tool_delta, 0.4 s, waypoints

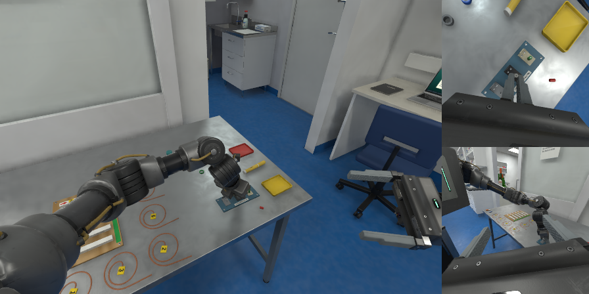R 263 332 270, -98 7 19, 17 -27 95, 110. L 60 627 552, 24 90 36, 84 -1 -55, 7. Camera 1463, 0 60 80, 100 0 0

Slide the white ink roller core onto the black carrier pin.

R500500500 L496500509500501502493
